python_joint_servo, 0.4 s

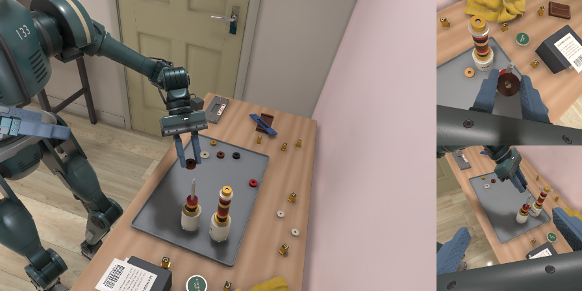R joints 58 46 -24 131 -86 79 -14, 378 -88 429, 31 77 -56, 94 -17 28, 110. L joints 42 40 -36 113 -126 76 10, 529 146 239, 53 -41 -74, -60 -80 0, 29. Torso joints 415. Base. Camera 804 -300 758, -31 69 -66, 86 49 10
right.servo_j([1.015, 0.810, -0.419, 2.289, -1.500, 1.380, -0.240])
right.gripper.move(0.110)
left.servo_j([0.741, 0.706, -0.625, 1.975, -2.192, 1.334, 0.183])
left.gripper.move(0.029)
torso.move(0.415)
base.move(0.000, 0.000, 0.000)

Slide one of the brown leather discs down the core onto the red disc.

right.servo_j([1.016, 0.810, -0.420, 2.290, -1.500, 1.380, -0.239])
left.servo_j([0.798, 0.608, -0.673, 1.864, -2.245, 1.317, 0.177])
left.gripper.move(0.023)
